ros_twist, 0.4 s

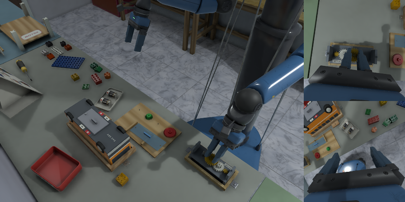R 385 -332 1020, 43 4 -90, -15 -98 -12, 94. L 431 208 871, 54 4 -84, 8 -100 0, 21. Base. Camera 803 420 1568, -38 -57 -73, -81 59 -4

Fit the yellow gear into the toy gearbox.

right_twist: {linear: {x: 0.000, y: 0.000, z: 0.000}, angular: {x: 0.00, y: 0.00, z: 0.00}}
right_gripper: {position: 0.094}
left_twist: {linear: {x: 0.000, y: 0.000, z: -0.008}, angular: {x: 0.00, y: 0.00, z: 0.01}}
left_gripper: {position: 0.000}
cmd_vel: {linear: {x: 0.000, y: 0.000}, angular: {z: 0.000}}
